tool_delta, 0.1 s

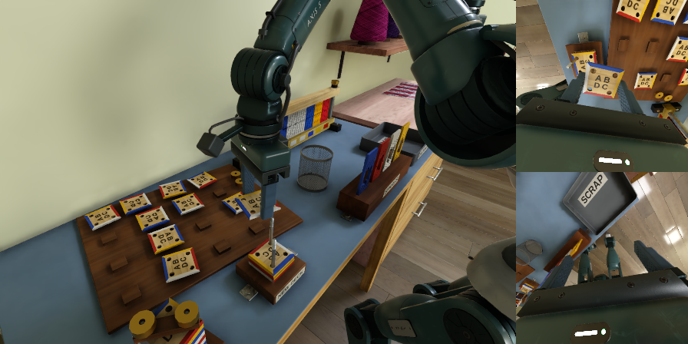R 518 138 782, 0 100 0, 96 0 29, 110. L 3 288 366, -1 100 0, -47 -1 88, 58. Base. Camera 439, 1 53 84, 100 -2 0

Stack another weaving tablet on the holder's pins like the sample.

R500500500 L526460502500500473490 B500500500
